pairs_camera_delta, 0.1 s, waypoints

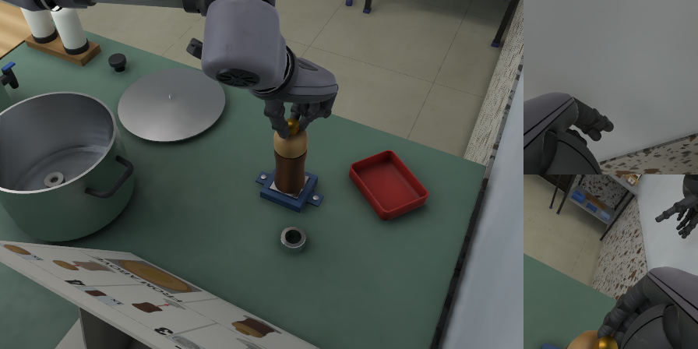R 43 -73 688, 3 64 77, 67 -59 46, 13, tips 16 31 124, 22 60 126, 5 58 125, -12 43 56, -28 40 51. L 348 -310 809, 2 63 78, -99 -10 11, 96, tips 15 12 123, 26 -105 124, 5 -106 125, -16 -106 122, -40 -102 103. Base. Camera 644, -2 -63 -78

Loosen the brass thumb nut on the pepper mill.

R: position x=+0 y=+1 z=+0 rotation rx=+0.0 ry=-17.7 rz=-21.1 grip=-13 thumb thumb_x=+1 thumb_y=+18 thumb_z=-6 index index_x=-1 index_y=-12 index_z=-4 middle middle_x=+0 middle_y=-6 middle_z=-3 ring ring_x=+0 ring_y=-1 ring_z=+1 little little_x=+0 little_y=-1 little_z=+1 | L: position x=+0 y=+0 z=+0 rotation rx=+0.0 ry=+0.0 rz=+0.1 | base forward=+0 left=+0 turn_left=+0.0
